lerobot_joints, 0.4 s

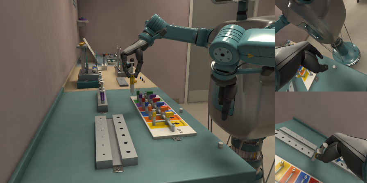R joints 110 24 -89 111 63 -75 91, 511 14 179, 0 26 -97, 100 9 2, 3, tips 16 35 124, 17 60 125, 6 45 62. L joints 92 90 -79 136 126 -78 -72, 268 273 112, 0 0 -100, 41 91 0, 16, tips 15 -25 125, 16 -69 125, 6 -43 74. Torso joints 251. Base. Camera 573 833 335, -10 -96 -26, -99 10 0
{"right_j1.pos": 109.6, "right_j2.pos": 23.9, "right_j3.pos": -88.6, "right_j4.pos": 110.7, "right_j5.pos": 62.5, "right_j6.pos": -74.5, "right_j7.pos": 91.5, "right_grip.pos": 3, "right_thumb_x.pos": 16.0, "right_thumb_y.pos": 34.7, "right_thumb_z.pos": 123.8, "right_index_x.pos": 16.9, "right_index_y.pos": 59.8, "right_index_z.pos": 125.1, "right_middle_x.pos": 6.2, "right_middle_y.pos": 45.1, "right_middle_z.pos": 62.4, "left_j1.pos": 91.6, "left_j2.pos": 90.1, "left_j3.pos": -79.4, "left_j4.pos": 136.3, "left_j5.pos": 126.2, "left_j6.pos": -78.3, "left_j7.pos": -71.6, "left_grip.pos": 16, "left_thumb_x.pos": 14.8, "left_thumb_y.pos": -25.3, "left_thumb_z.pos": 124.7, "left_index_x.pos": 15.5, "left_index_y.pos": -68.7, "left_index_z.pos": 125.1, "left_middle_x.pos": 6.0, "left_middle_y.pos": -43.0, "left_middle_z.pos": 74.2, "t1.pos": 251.0, "forward.pos": 0.0, "left.pos": 0.0, "turn_left.pos": 0.0}

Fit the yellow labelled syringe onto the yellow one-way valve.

{"right_j1.pos": 111.3, "right_j2.pos": 9.5, "right_j3.pos": -88.4, "right_j4.pos": 109.3, "right_j5.pos": 61.1, "right_j6.pos": -80.5, "right_j7.pos": 103.5, "right_grip.pos": 0, "right_thumb_x.pos": 18.0, "right_thumb_y.pos": 53.3, "right_thumb_z.pos": 117.7, "right_index_x.pos": 18.8, "right_index_y.pos": 40.8, "right_index_z.pos": 118.0, "right_middle_x.pos": 6.2, "right_middle_y.pos": 45.1, "right_middle_z.pos": 62.3, "left_j1.pos": 91.6, "left_j2.pos": 90.1, "left_j3.pos": -79.4, "left_j4.pos": 136.3, "left_j5.pos": 126.2, "left_j6.pos": -78.3, "left_j7.pos": -71.6, "left_grip.pos": 17, "left_thumb_x.pos": 15.0, "left_thumb_y.pos": -25.4, "left_thumb_z.pos": 124.7, "left_index_x.pos": 15.7, "left_index_y.pos": -67.9, "left_index_z.pos": 124.4, "left_middle_x.pos": 6.0, "left_middle_y.pos": -43.2, "left_middle_z.pos": 74.5, "t1.pos": 250.9, "forward.pos": 0.0, "left.pos": -0.2, "turn_left.pos": 0.0}
